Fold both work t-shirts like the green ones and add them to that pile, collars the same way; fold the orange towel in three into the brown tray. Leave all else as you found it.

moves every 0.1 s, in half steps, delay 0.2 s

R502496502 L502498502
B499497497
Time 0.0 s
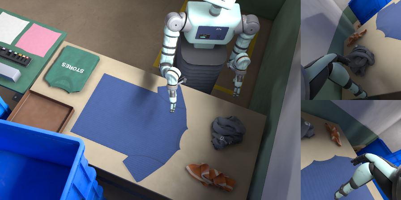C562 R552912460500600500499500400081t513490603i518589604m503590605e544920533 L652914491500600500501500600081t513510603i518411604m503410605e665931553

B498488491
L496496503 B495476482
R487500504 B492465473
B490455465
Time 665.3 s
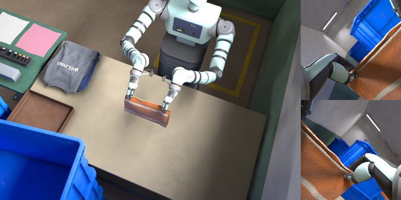C562 R490870449483588457467453418003t513532604i517547607m504547606e482877549 L536870430482588457533547582001t514467603i519452606m503453605e612877494

B500496500
B500490500
B500483500
R493498507498500500500 L493496507 B500476500
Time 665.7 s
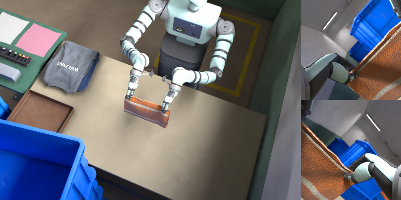C562 R489870449482588457467453418003t513532604i517547607m504547606e482877549 L536870430482588457533547582001t514467603i519452606m503453605e611877494

B501469500
B501463500
B501458501
R500496504 B500452501
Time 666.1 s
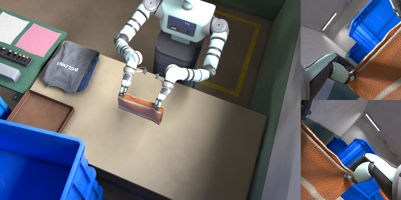C562 R478870453482588456467453418003t513532604i517547607m504547606e472878553 L524870434482588457533547582001t514467603i519452606m503453605e602877498

B500447500
B501443500
B501440500
B501436500
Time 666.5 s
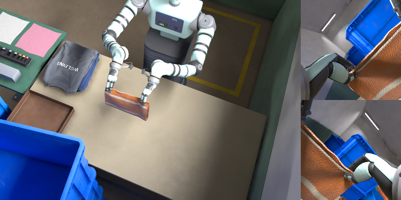C562 R458869461482588456467453418003t513532604i517547607m504547606e453877560 L505870442482588457533547582001t514467603i519452606m503453605e583877506

B501433501
B501431501
B501430500
B501429500
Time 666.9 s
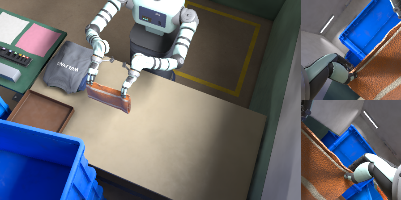C562 R431870471483588456467453418003t513532604i517547607m504547606e426877570 L477870452483588457533547582001t514467603i519452606m503453605e557877516

B501429501
B501430501
B501430500
B500433500
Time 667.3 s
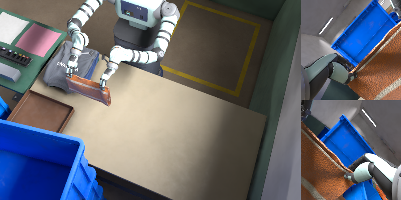C562 R402870483483588456467453418003t513532604i517547607m504547606e397877581 L448870464483588457533547582001t514467603i519452606m503453605e528877527

B500436500
B501439500
B501442501
B501446501
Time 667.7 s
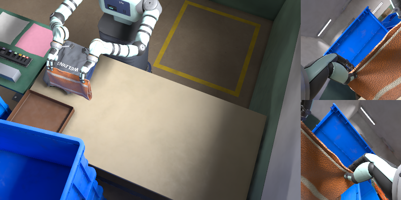C562 R374870494483588456467453418003t513532604i517547607m504547606e369877592 L420870475483588457533547582001t514467603i519452606m503453605e500877538

B501451500
B501457500
B500463500
B500468500
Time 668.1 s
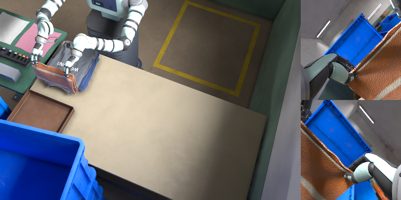C562 R352870501483588456467453418003t513532604i517547607m504547606e347877600 L398870482483588457533547582001t514467603i519452606m503453605e477877546

B500474500
B500481500
B500488500
hold
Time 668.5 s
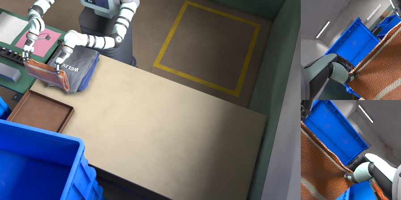C562 R340870506483588456467453418003t513532604i517547607m504547606e333877605 L386870487483588457533547582001t514467603i519452606m503453605e464877552

hold
hold
hold
hold
